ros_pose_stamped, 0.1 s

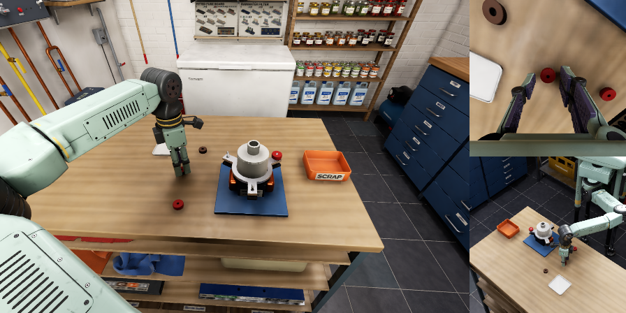R 738 47 38, 1 -1 -100, -97 -23 0, 42. Base. Camera 239 -17 474, 75 -16 -65, -21 -98 0
pose: {position: {x: 0.7381, y: 0.0471, z: 0.0384}, orientation: {x: 0.785, y: -0.619, z: 0.004, w: 0.001}}
gripper: {position: 0.0419}
base: {forward: 0.0000, left: 0.0000, turn_left: 0.000}

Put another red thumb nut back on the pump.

pose: {position: {x: 0.7381, y: 0.0471, z: 0.0244}, orientation: {x: 0.784, y: -0.621, z: 0.003, w: -0.001}}
base: {forward: 0.0001, left: 0.0000, turn_left: 0.000}
